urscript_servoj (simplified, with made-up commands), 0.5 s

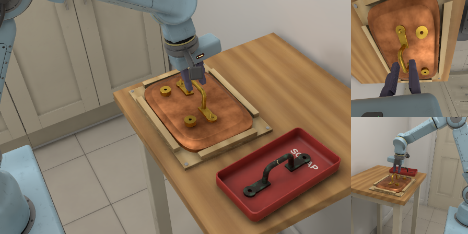R joints 22 21 25 104 -34 61 -96, 539 -37 96, 9 -9 -99, -100 -1 -9, 22. Torso joints 373. Camera 198 -744 709, 29 69 -67, 89 -45 -8
servoj([0.3775, 0.3615, 0.4298, 1.8228, -0.5869, 1.0712, -1.6718])
rq_move(179)
set_torso([0.373])

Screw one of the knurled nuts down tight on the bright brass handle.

servoj([0.5283, 0.3238, 0.4405, 1.9009, -0.4832, 1.0954, -1.8807])
rq_move(140)
